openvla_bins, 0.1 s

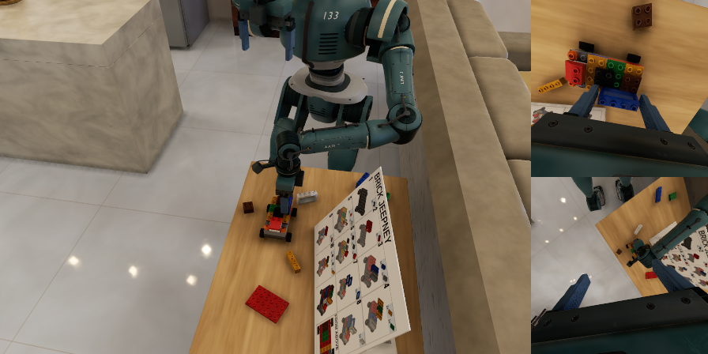R 3 -309 916, 3 71 70, 87 33 -37, 110. L 64 67 1127, 3 72 70, 22 -68 69, 71. Base. Camera 929, -3 -71 -70

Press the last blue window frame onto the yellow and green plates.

128 128 128 128 128 128 255 128 128 128 128 128 128 180 128 128 128
